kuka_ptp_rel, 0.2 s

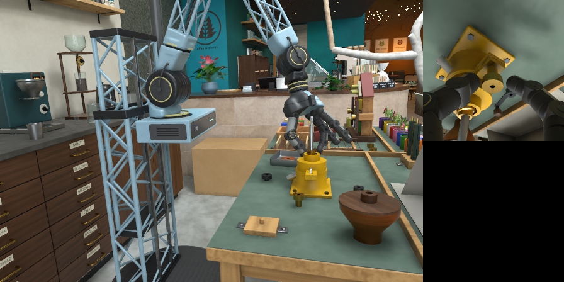R joints 5 19 -3 133 -39 18 -3, 569 -124 105, 20 -24 -95, 84 55 4, 34, tips 0 -30 176, 30 115 164, 0 27 178, -30 115 165. Torso joints 480. Camera 544 -1109 349, -28 94 -21, 96 27 -6

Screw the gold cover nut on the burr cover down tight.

PTP_REL {A1 5.65, A2 -0.71, A3 4.39, A4 1.13, A5 -0.61, A6 -2.98, A7 -11.49}
GRIP(33.8)
SET_index({index_x 0.0, index_y 4.2, index_z -3.9})
SET_ring({ring_x 0.0, ring_y 4.1, ring_z -4.0})
